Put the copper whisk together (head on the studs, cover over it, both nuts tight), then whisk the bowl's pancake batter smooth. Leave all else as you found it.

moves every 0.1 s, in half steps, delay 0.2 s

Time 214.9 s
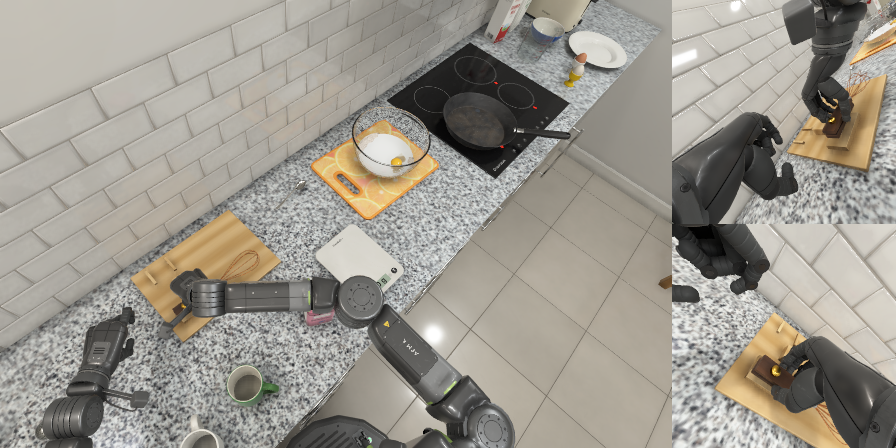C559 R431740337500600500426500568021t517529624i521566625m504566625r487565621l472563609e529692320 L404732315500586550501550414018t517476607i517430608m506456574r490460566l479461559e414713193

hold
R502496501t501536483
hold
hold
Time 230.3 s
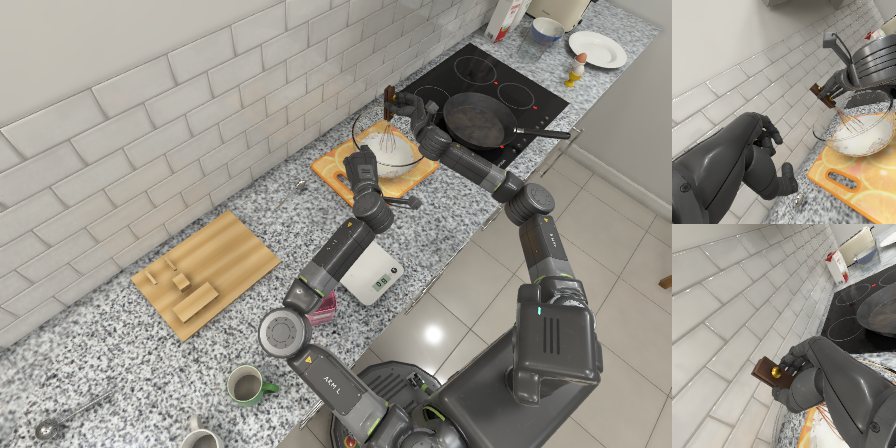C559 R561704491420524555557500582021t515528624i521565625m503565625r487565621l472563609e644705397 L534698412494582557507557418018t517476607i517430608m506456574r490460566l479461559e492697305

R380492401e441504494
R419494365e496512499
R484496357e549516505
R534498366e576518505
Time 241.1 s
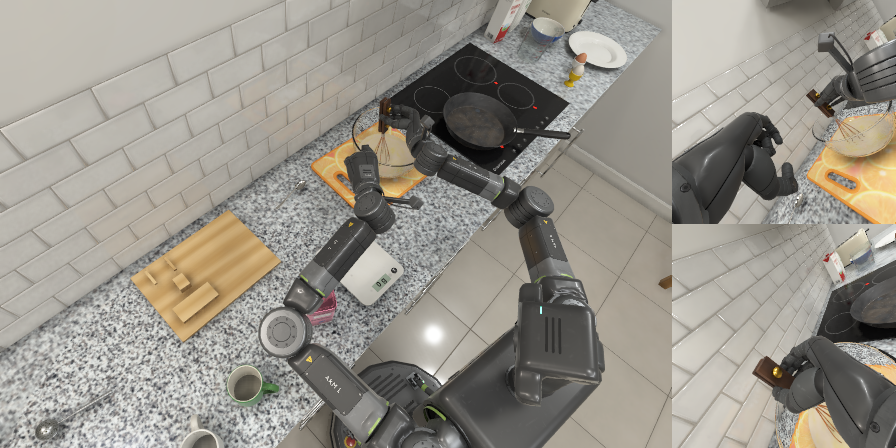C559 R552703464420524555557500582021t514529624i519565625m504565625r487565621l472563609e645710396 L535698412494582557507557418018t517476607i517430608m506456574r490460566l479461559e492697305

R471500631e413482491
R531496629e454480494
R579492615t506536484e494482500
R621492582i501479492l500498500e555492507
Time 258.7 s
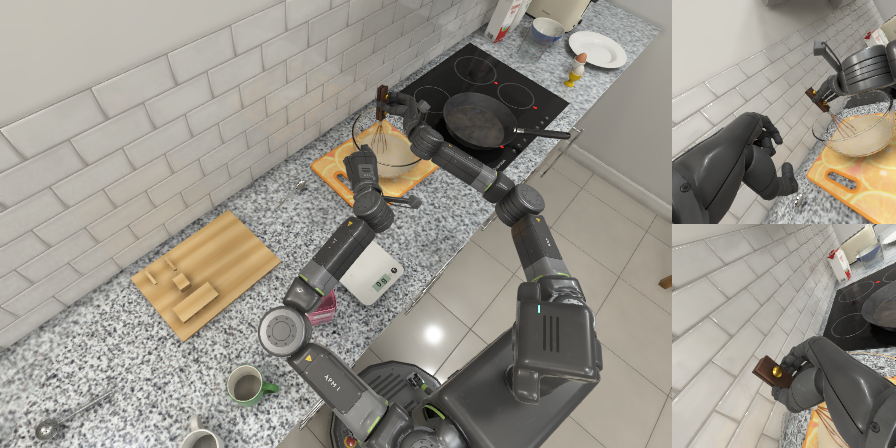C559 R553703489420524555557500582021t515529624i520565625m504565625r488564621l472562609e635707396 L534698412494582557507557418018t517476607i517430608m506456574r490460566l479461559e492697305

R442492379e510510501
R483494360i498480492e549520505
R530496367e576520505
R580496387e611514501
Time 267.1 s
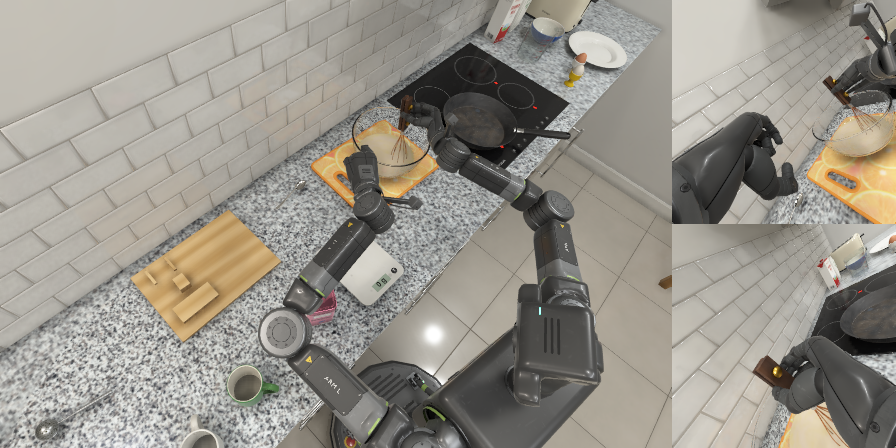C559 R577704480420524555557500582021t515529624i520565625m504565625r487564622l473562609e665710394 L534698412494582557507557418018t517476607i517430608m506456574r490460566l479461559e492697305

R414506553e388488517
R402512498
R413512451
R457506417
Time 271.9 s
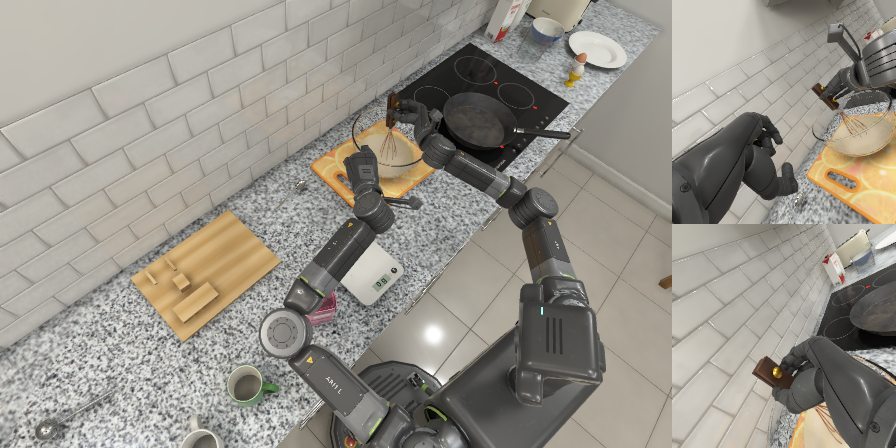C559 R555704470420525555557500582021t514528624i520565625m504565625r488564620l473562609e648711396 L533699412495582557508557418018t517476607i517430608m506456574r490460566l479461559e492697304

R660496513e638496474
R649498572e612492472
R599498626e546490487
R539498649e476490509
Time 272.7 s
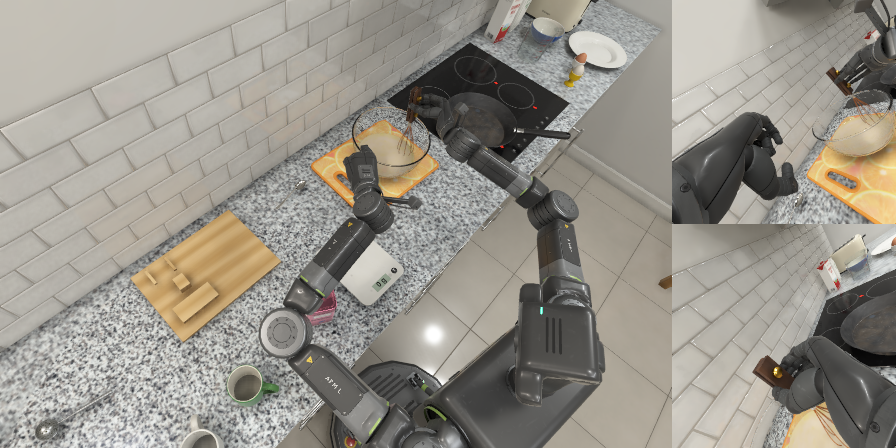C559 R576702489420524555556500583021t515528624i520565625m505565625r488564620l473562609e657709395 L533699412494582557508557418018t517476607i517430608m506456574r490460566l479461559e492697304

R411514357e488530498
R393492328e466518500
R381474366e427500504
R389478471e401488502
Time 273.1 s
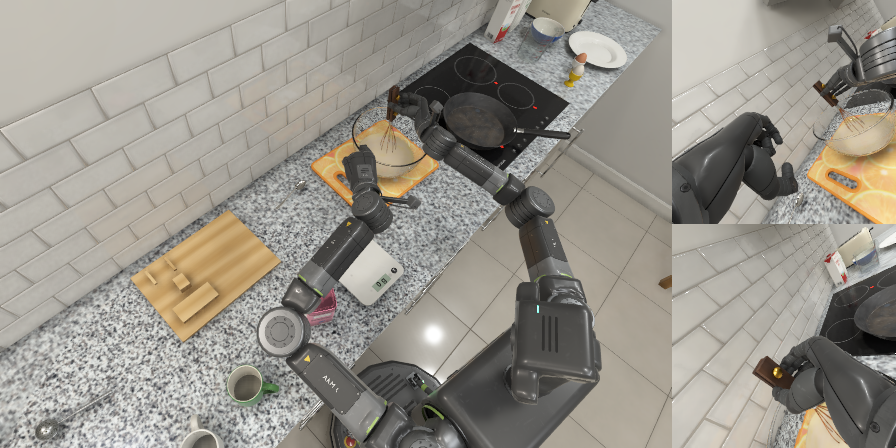C559 R560704477420524555557500582021t514528624i520565625m504565625r487564620l473561609e650712396 L534698412494582557507557418018t517476607i517430608m506456574r490460566l479461559e492697305

R418490573e394480498
R469496631e416476492
R521496639e441474494
R580494620e496480501
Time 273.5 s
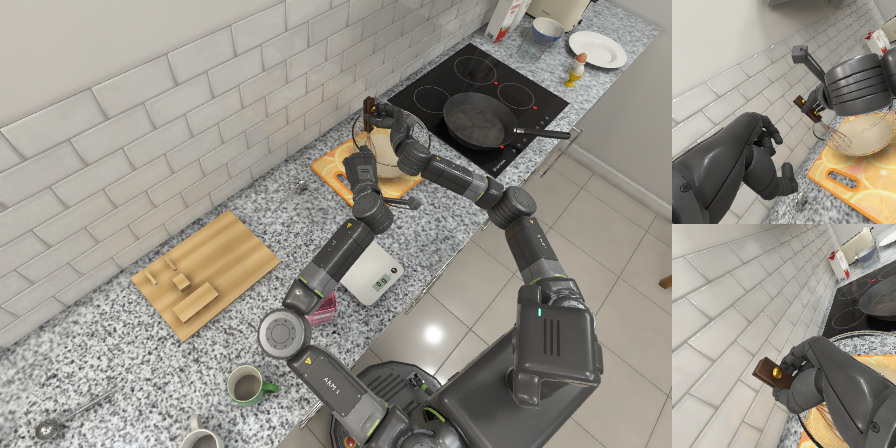C559 R541701475420524555557500582021t513528624i520565625m504565625r487565620l473561609e632709396 L533698412495582557508557418018t517476607i517430608m506456574r490460566l479461559e492697305

R621494589e548490507
R650492537e610506510
R640496483e640516500
R550510413e605528493
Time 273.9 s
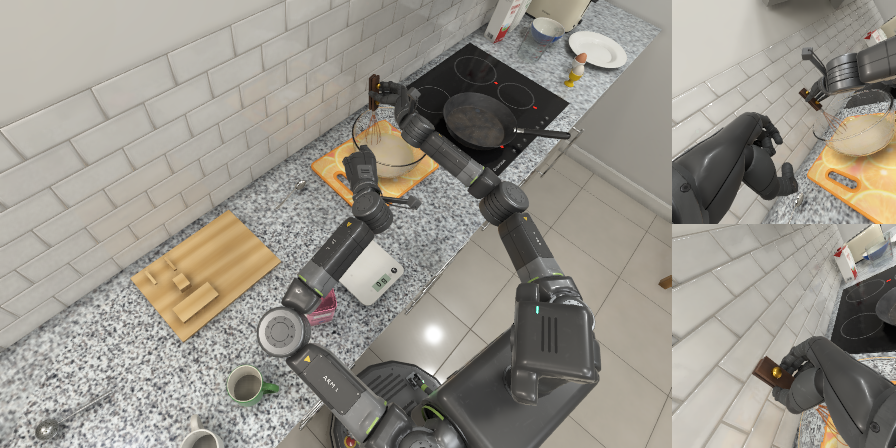C559 R557702497420525555557500582021t514528624i520565625m504565625r487564620l473561609e640707397 L534698412494582557507557418018t517476607i517430608m506456574r490460566l479461559e492697305

R457522369e538532493
R424518390t505536485m500489496r501497500l499501500
R454504446
hold
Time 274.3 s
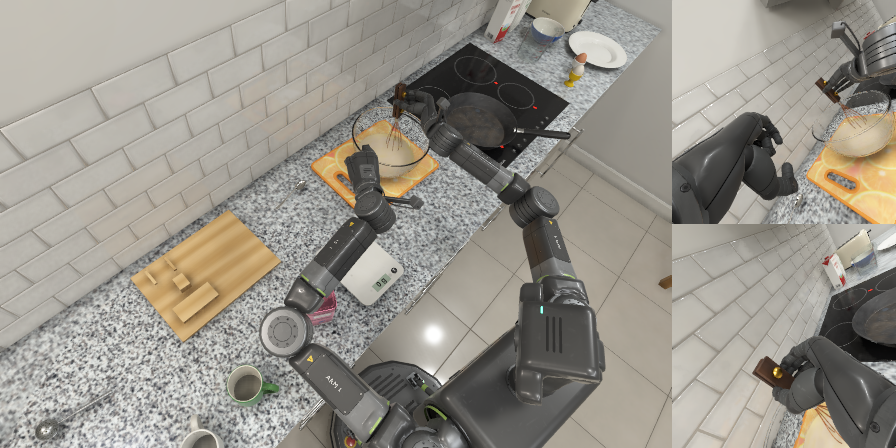C559 R564704481420524555557500582021t514528624i520565625m504565625r487565620l473561609e652712396 L534698412494582557507557418018t517476607i517430608m506456574r490460566l479461559e492697304

hold
hold
hold
hold
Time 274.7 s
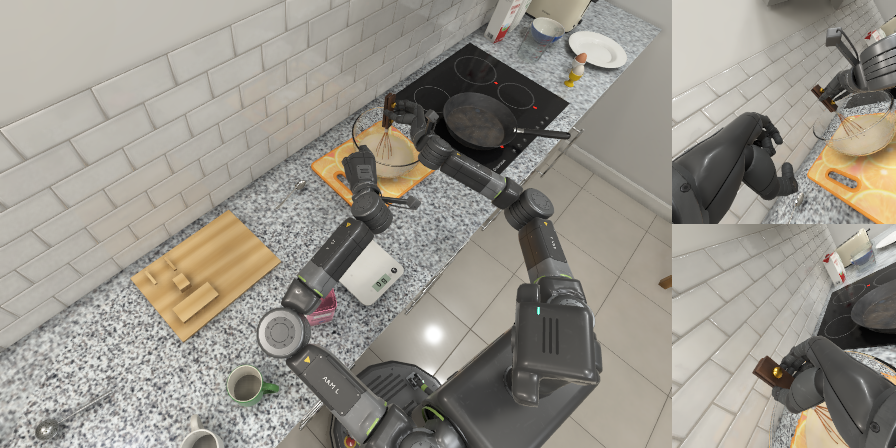C559 R561705478420524556557500582021t515528624i520565625m503565625r488564621l472562609e652712396 L534698412494582557507557418018t517476607i517430608m506456574r490460566l479461559e492697305

R494498494
R495498496
hold
hold
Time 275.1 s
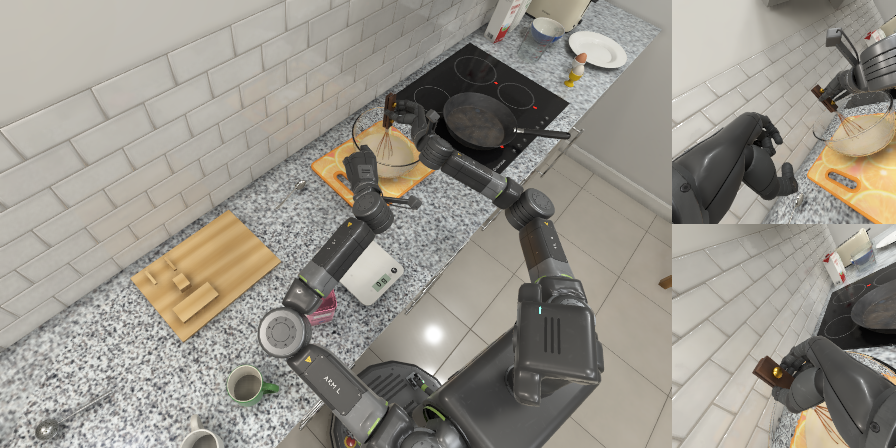C559 R561705478420524555557500582021t515528624i520565625m503565625r488564621l472562609e652712396 L534698412494582557507557418018t517476607i517430608m506456574r490460566l479461559e492697305

hold
hold
hold
hold
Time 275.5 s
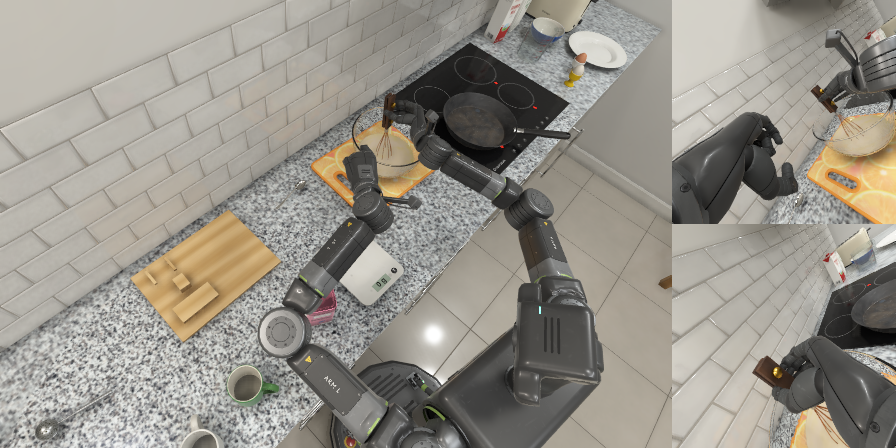C559 R560705478420524555557500582021t515528624i520565625m503565625r488564621l472562609e652712396 L534698412494582557507557418018t517476607i517430608m506456574r490460566l479461559e492697305

hold
hold
hold
hold
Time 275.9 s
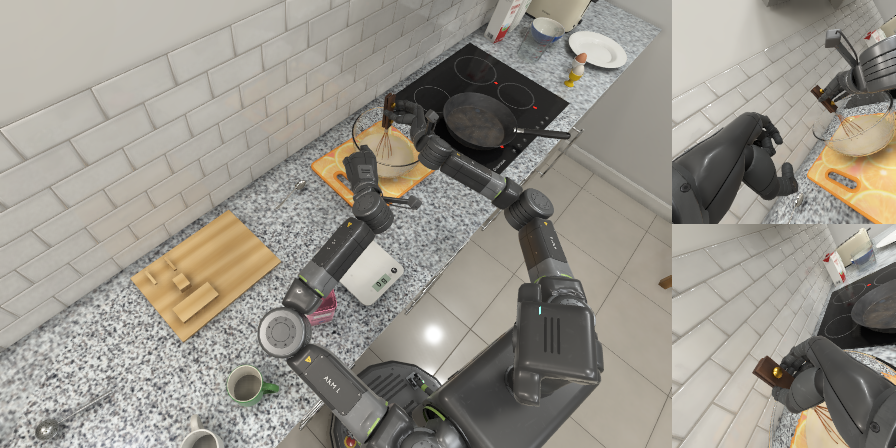C559 R560705478420524555557500582021t515528624i520565625m503565625r488564621l472562609e652712396 L534698412494582557507557418018t517476607i517430608m506456574r490460566l479461559e492697305

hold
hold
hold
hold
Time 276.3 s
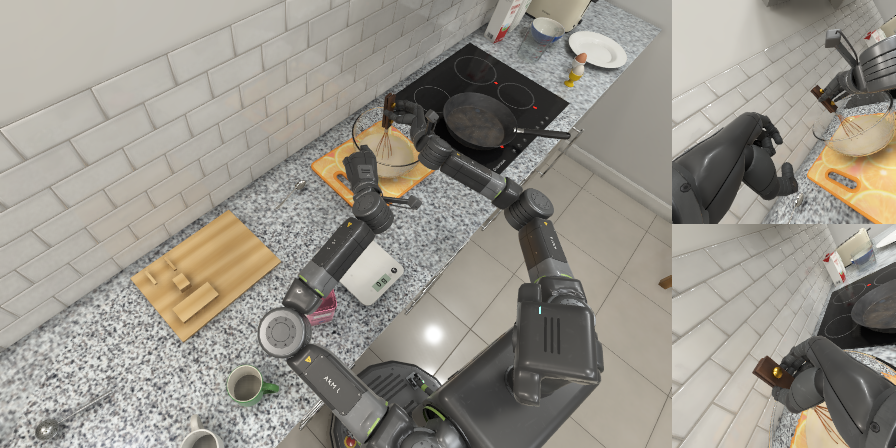C559 R560705478420524555557500582021t515528624i520565625m503565625r488564621l472562609e652712396 L534698412494582557507557418018t517476607i517430608m506456574r490460566l479461559e492697305

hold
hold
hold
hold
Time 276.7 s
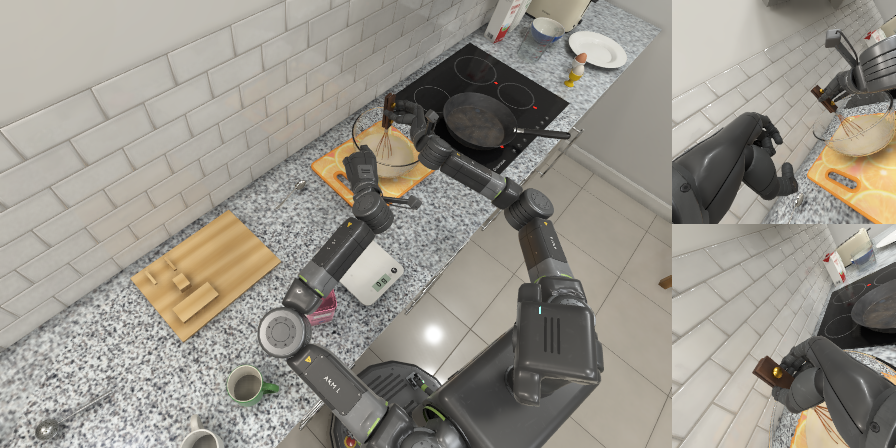C559 R560705478420524555557500582021t515528624i520565625m503565625r488564621l472562609e652712396 L534698412494582557507557418018t517476607i517430608m506456574r490460566l479461559e492697305

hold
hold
R510494488
R562482457
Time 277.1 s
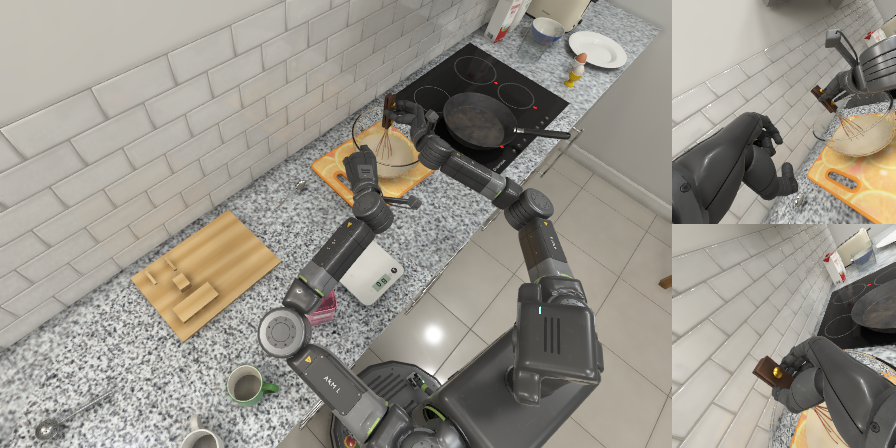C559 R560705478420524555557500582021t515528624i520565625m503565625r488564621l472562609e652712396 L534698412494582557507557418018t517476607i517430608m506456574r490460566l479461559e492697305

R620470425e634488473
R629470463e622484471
R586482546e550484487
R516494614e460494513
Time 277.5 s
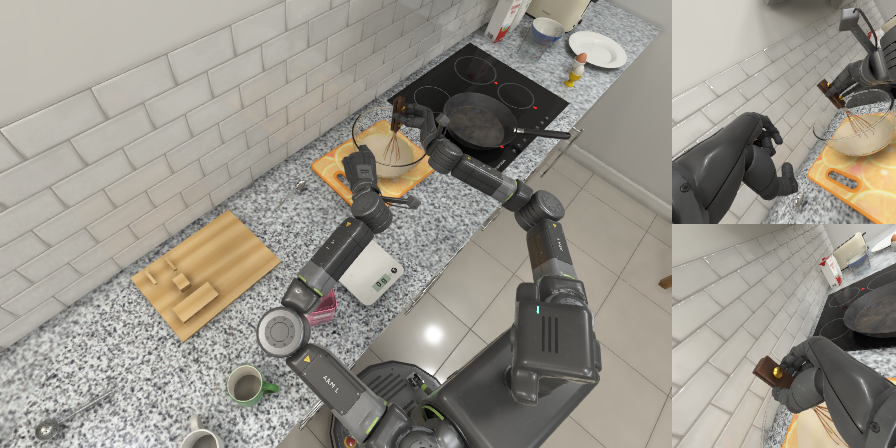C559 R575702470421524556557500582021t515528624i520565625m503565625r488564621l472562609e670711392 L534698412495582557507557418018t517476607i517430608m506456574r490460566l479461559e492697305

R464498635e403490528
R416500612e365488529
R387494580e343482520
R370492528e347482506
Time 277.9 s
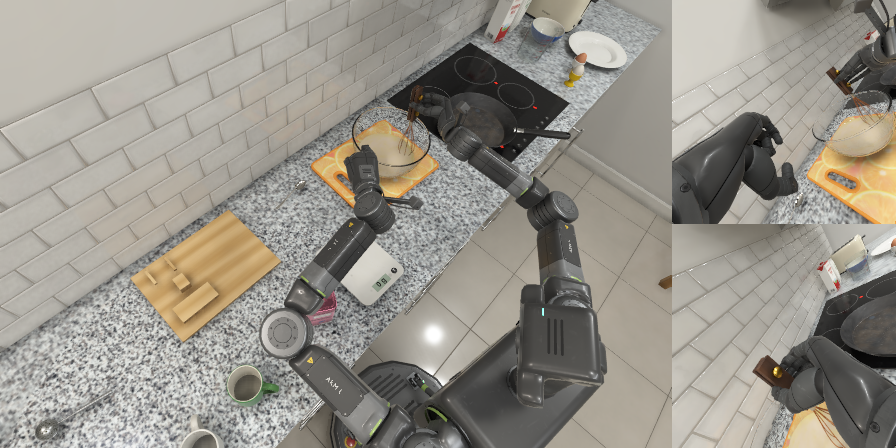C559 R577702490420524555557500582021t515528624i520565625m503565625r488564621l472562609e656709396 L534699412494582557508557418018t517476607i517430608m506456574r490460566l479461559e492697305

R362492484e365486495
R376492436e413500491
R397494400e458512493
R440494372t503536484m501489495r499498499e511522499
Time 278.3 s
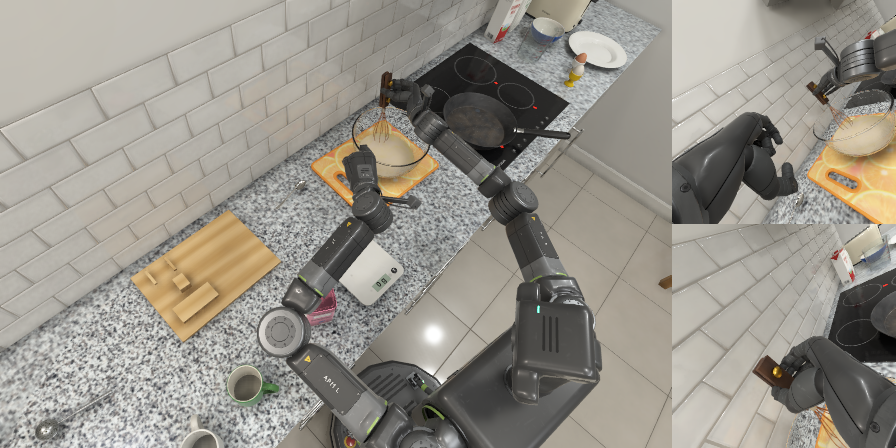C559 R552701495420524555557500582021t515528624i520565625m503565625r488564621l472562609e632707396 L534698412494582557507557418018t517476607i517430608m506456574r490460566l479461559e492697305

R485496361e545524504
R536498367e580522504
R577496384e607518500
R612498418e626512494
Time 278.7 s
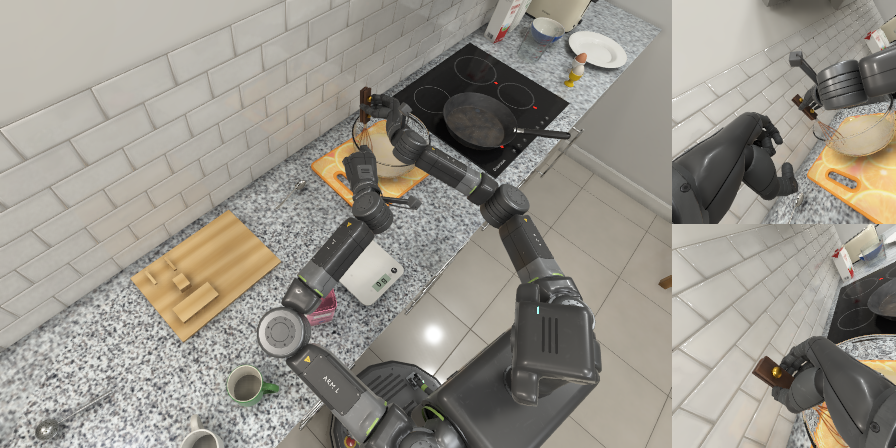C559 R543701471421524556557500582021t514528624i520565625m504565625r487565621l472562609e639711396 L534698412495582557507557418018t517476607i517430608m506456574r490460566l479461559e492697305

R633498458e638506483
R636498507e629496476
R629500551e607490473
R596498593e562490482
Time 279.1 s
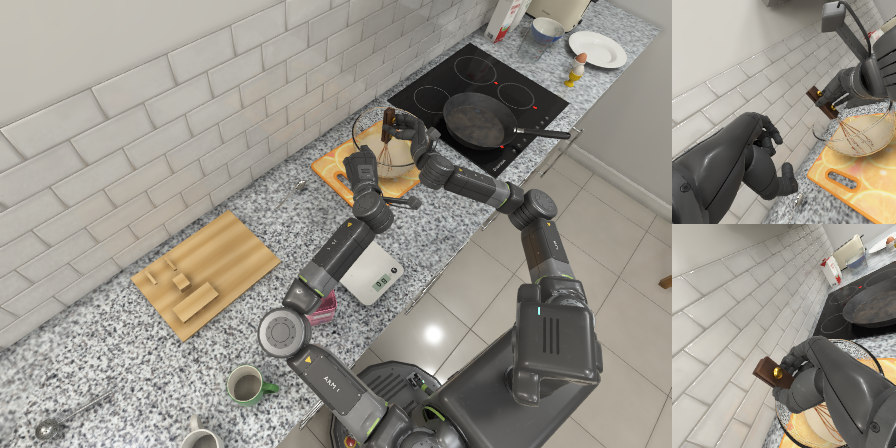C559 R564701458421524556557500582021t514529624i520565625m504565625r487565621l472562609e664712394 L534698412494582557507557418018t517476607i517430608m506456574r490460566l479461559e492697305

R561498618e511492497
R474506590e442502517
R378518533e380512529
R343514511e353510527
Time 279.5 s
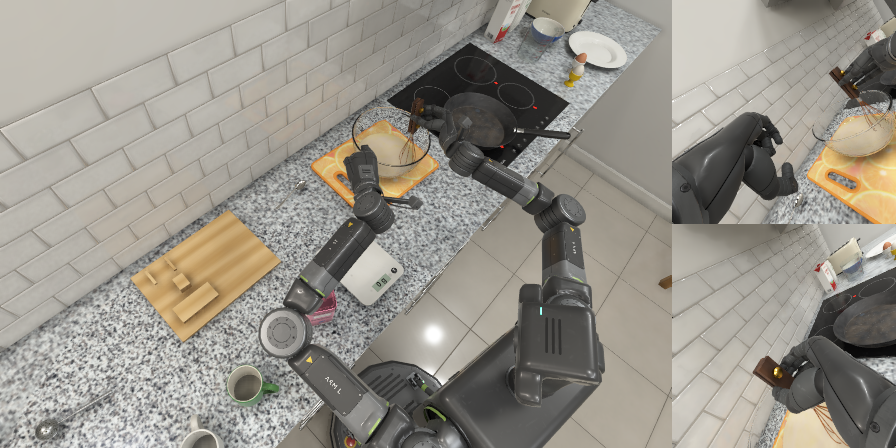C559 R581701477420524555557500582021t515529624i520565625m504565625r487565621l472562609e668711393 L534698412494582557507557418018t517476607i517430608m506456574r490460566l479461559e492697305

R373496536e362494517
R419480569e379478506
R437476581e375466498
R492480571e430472497
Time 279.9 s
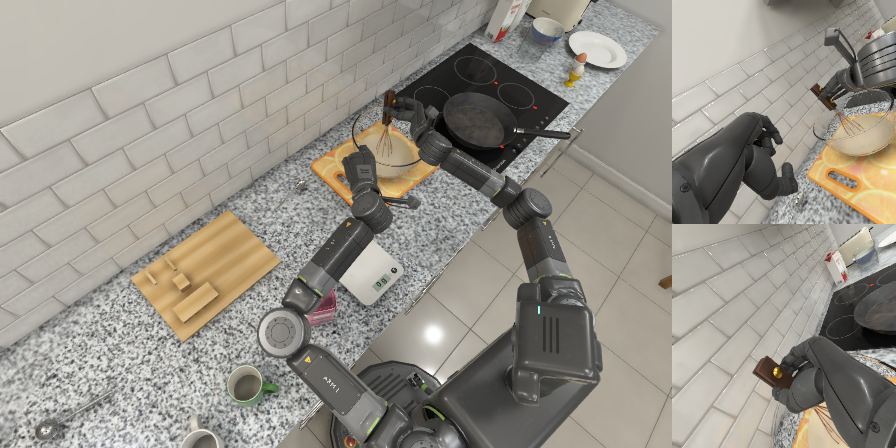C559 R556703484420524555557500582021t514529624i520565625m504565625r487565621l472562609e642710396 L533698412495582557508557418018t517476607i517430608m506456574r490460566l479461559e492697305

R563488553e512486502
R624492518e599506504
R641494478e642516496
R622496427e654518484
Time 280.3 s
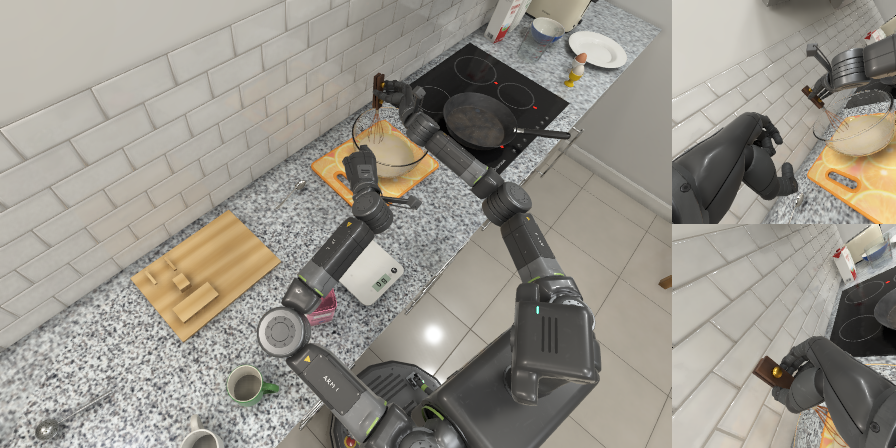C559 R559701497420524555557500582021t515529624i520565625m504565625r487564620l472562609e642707397 L533698412495582557508557418018t517476607i517430608m506456574r490460566l479461559e492697305

R591496390e643514472
R541496364e608510471
R496496358e561510479
R447498368e505510497
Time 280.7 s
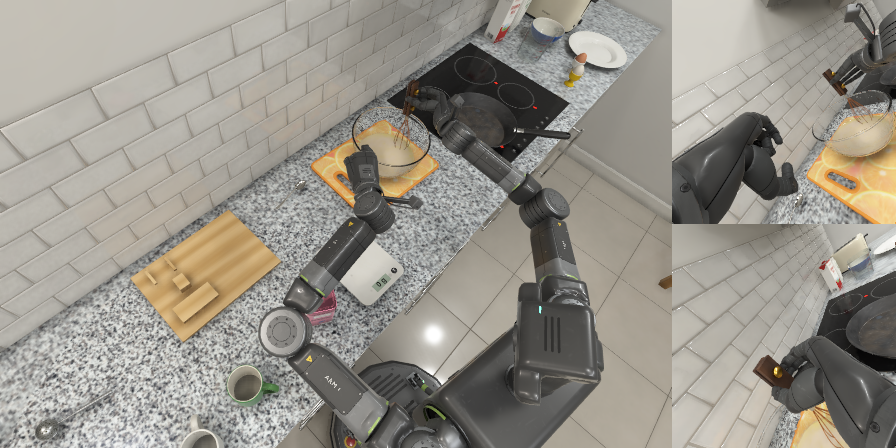C559 R581701483421524556557500582021t515529624i520565625m504565625r487564620l472562609e669710392 L534698412494582557507557418018t517476607i517430608m506456574r490460566l479461559e492697304

R410498388e456510513
R376498427e406508525
R357496467e372506527
R362496519e364500520
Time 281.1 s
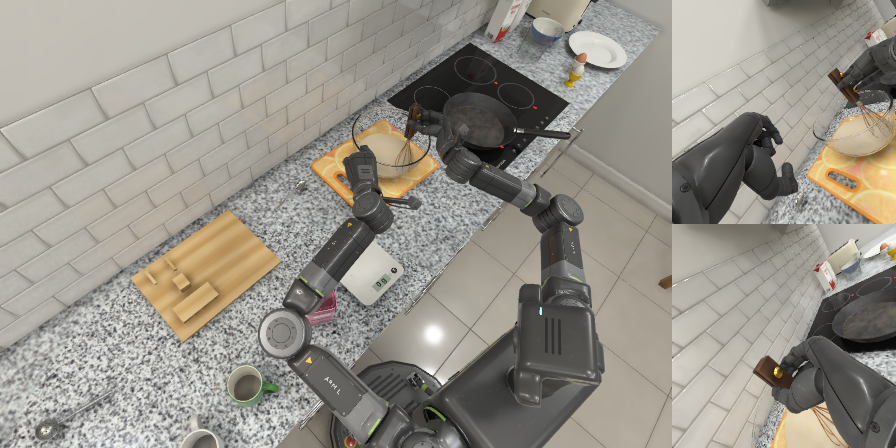C559 R571701460420524556557500582021t515528624i520565625m504565625r487564621l472562609e664712394 L534698412494582557507557418018t517476607i517430608m506456574r490460566l479461559e492697305

R378496560e367492510
R414496599t504536484r501498500e386484502
R449494622e401478496
R502494633e435476494
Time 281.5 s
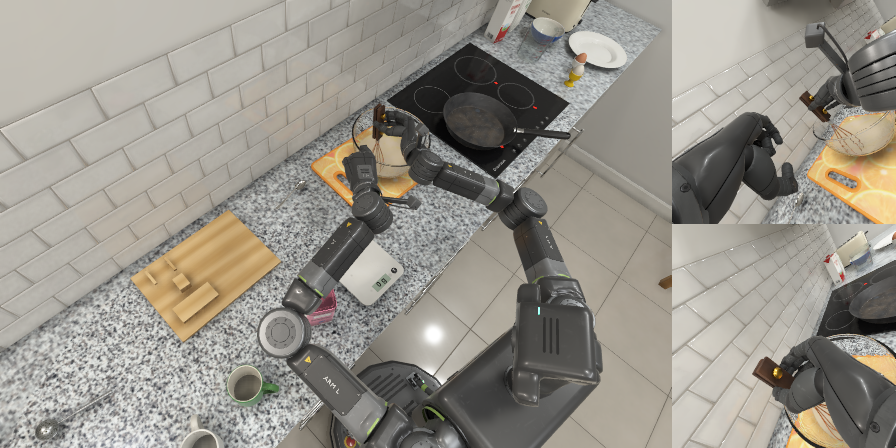C559 R546701466420525555557500582021t514529624i520565625m504565625r487565621l472562609e639711396 L534698412494582557507557418018t517476607i517430608m506456574r490460566l479461559e492697305

R546494628e463476497
R593494603e516484503
R623496570e563496507
R603500505e592512506
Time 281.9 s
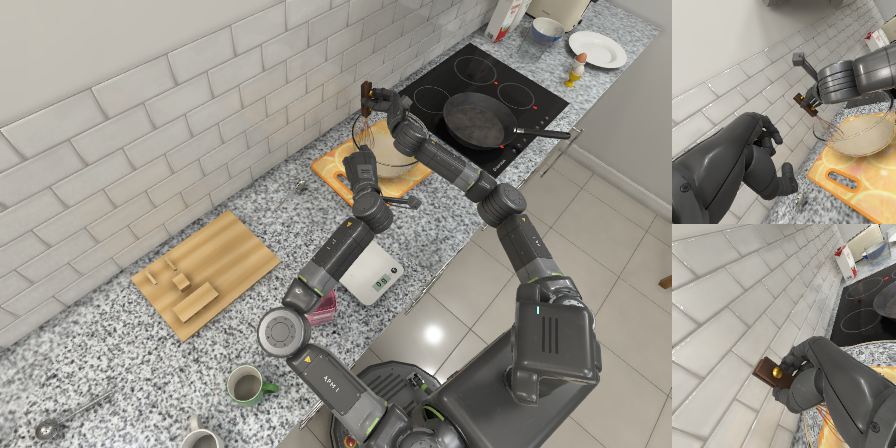C559 R546701491420525555557500582021t514529624i520565625m504565625r487565621l472562609e631707396 L534698412494582557507557418018t517476607i517430608m506456574r490460566l479461559e492697305

R552510435e592528500
R505516384e577534495
R492514384t505536484r500496499e557528493
R491506428
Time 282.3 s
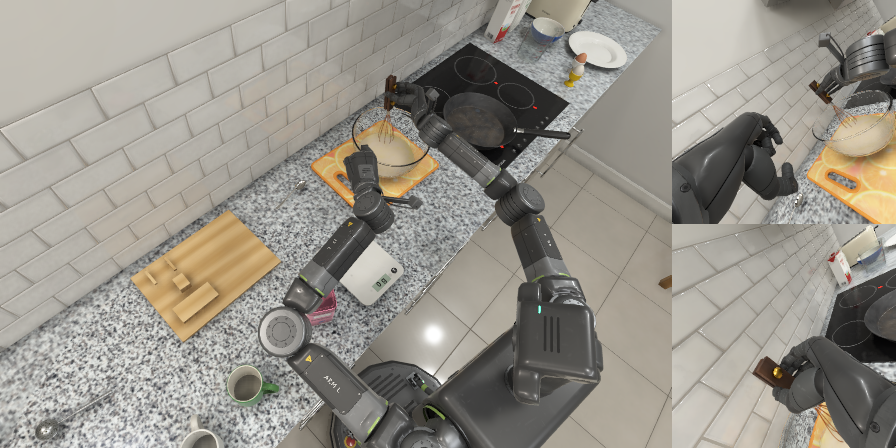C559 R563703489420524555557500582021t514529624i520565625m504565625r487565621l472562609e649711396 L534698412494582557507557418018t517476607i517430608m506456574r490460566l479461559e492697305

R496498472
R499498496
hold
hold
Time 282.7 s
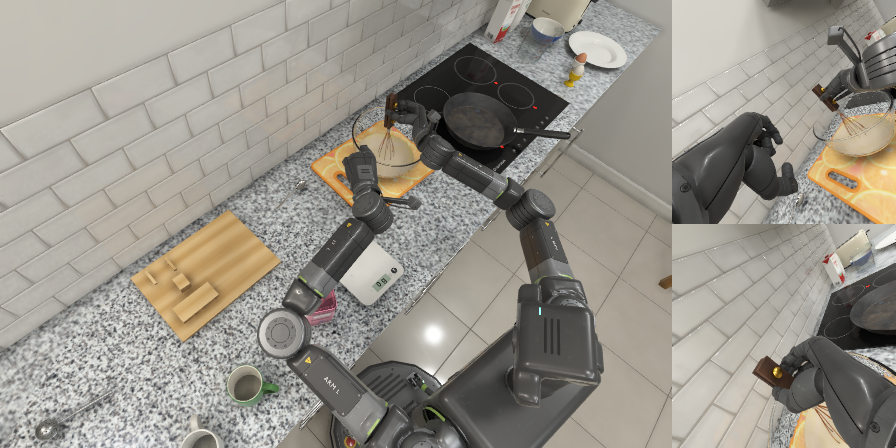C559 R562705477420524556557500582021t514529624i520565625m504565625r487565621l472562609e653712396 L534698412494582557507557418018t517476607i517430608m506456574r490460566l479461559e492697305

hold
hold
R565482539
R615472582e557480493
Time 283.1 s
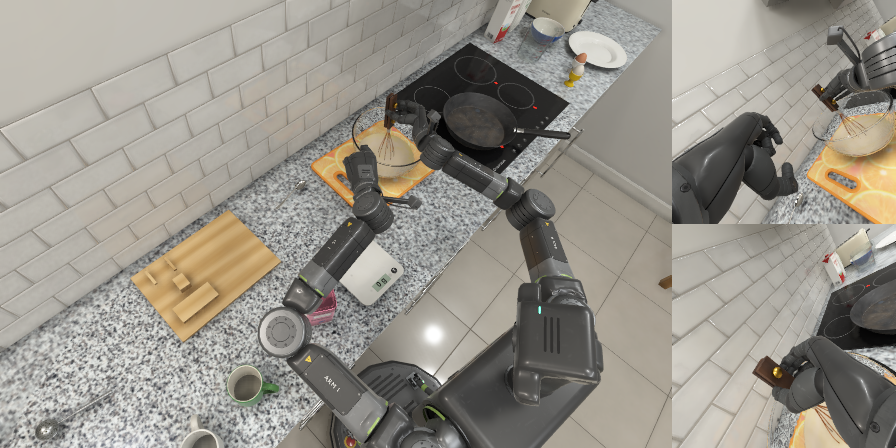C559 R562705478420524555557500582021t514529624i520565625m504565625r487565621l472562609e653712396 L534698412494582557507557418018t517476607i517430608m506456574r490460566l479461559e492697305

R574472603e501474503
R467484586e406476512
R374494546e347480513
R337496499e343484499
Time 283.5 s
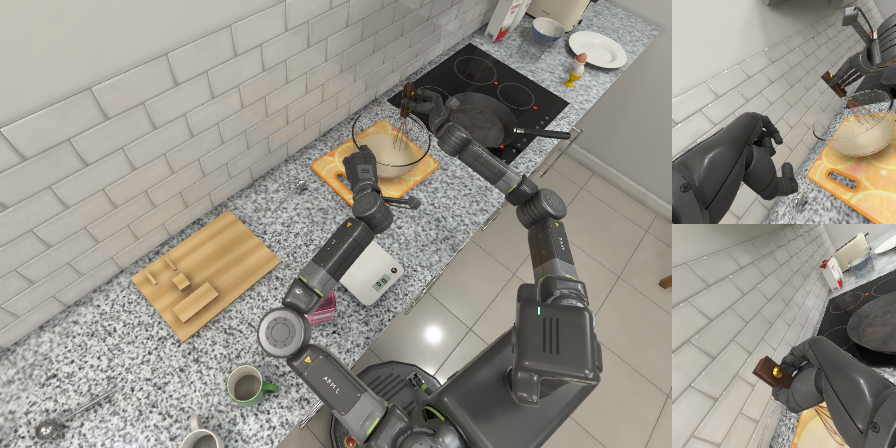C559 R575701492420524555557500582021t515529624i520565625m504565625r487564621l472562609e652709396 L535698412494582557507557418018t517476607i517430608m506456574r490460566l479461559e492697305

R346496437e394498492
R382494383e452514493
R445494357e517524499
R501494351e558526504
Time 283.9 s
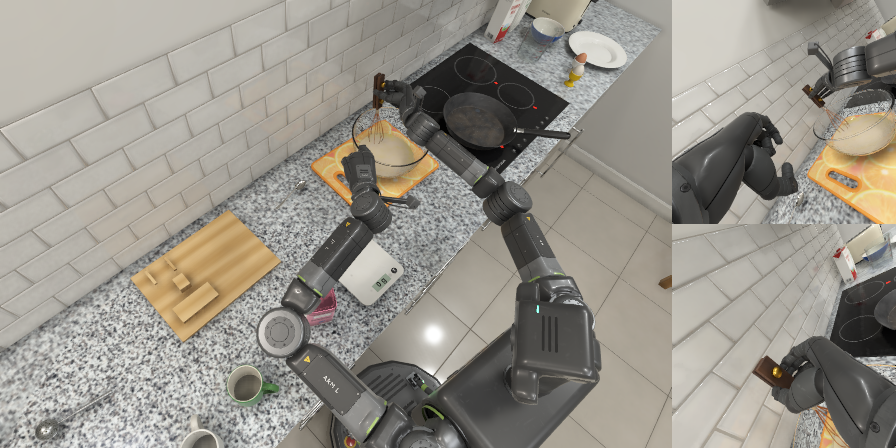C559 R547701490420525555557500582021t515528624i520565625m504565625r487564621l472562609e632708396 L533699412495582557508557418018t517476607i517430608m506456574r490460566l479461559e492697305

R549502392e583522503
R593516490e595516498
R634520582e600506494
R666502624e606490489
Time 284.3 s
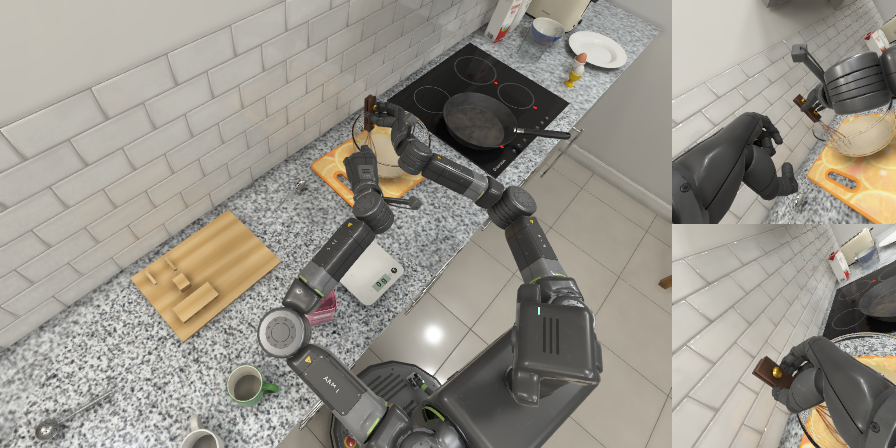C559 R548701466421524556557500582021t515528624i520565625m504565625r487564621l472562609e645712396 L534698412494582557507557418018t517476607i517430608m506456574r490460566l479461559e492697305

R667482590e605482485
R619474489e606488477
R550484396e586500475
R471494352e535508488
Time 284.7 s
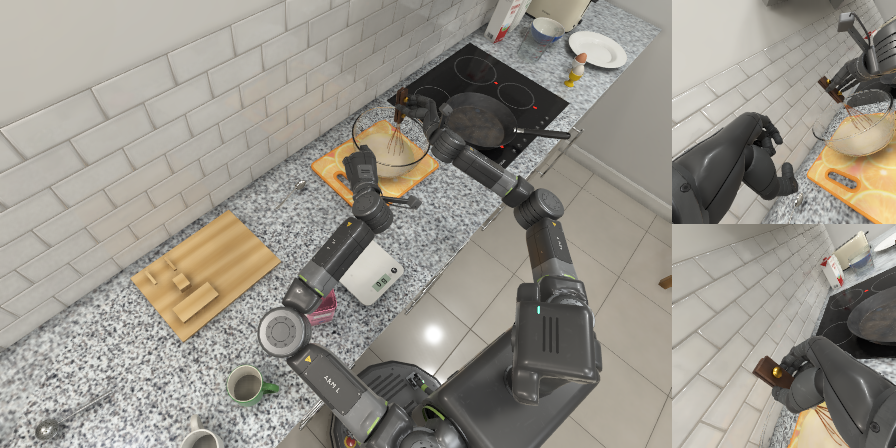C559 R578702485420524555557500582021t515529624i520565625m504565625r487564621l472562609e666710393 L534699413494582557507557418018t517476607i517430608m506456574r490460566l479461559e492697305

R419496365e472510508
R372500407e411512524
R349500459e370508528
R347500519e350500522
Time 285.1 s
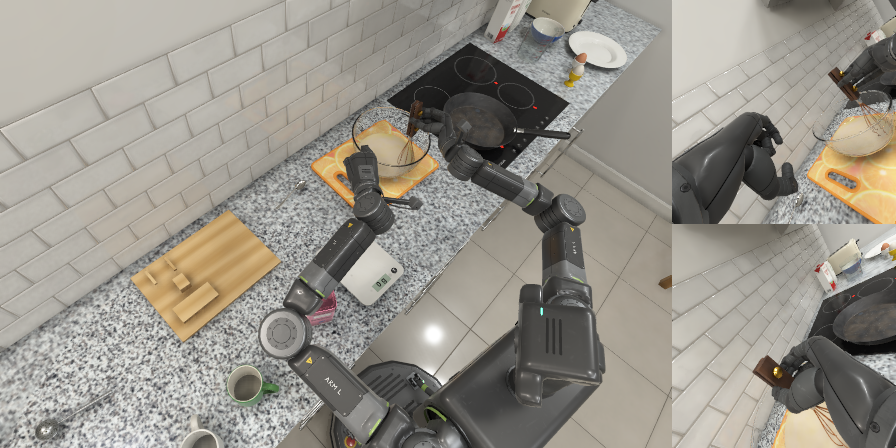C559 R573701461420524556557500582021t515528624i520565625m504565625r487564621l472562609e665712393 L534698412494582557508557418018t517476607i517430608m506456574r490460566l479461559e492697304

R392500562e381496511
R504512594e479500502
R609516614e562500496
R658500642e579488496
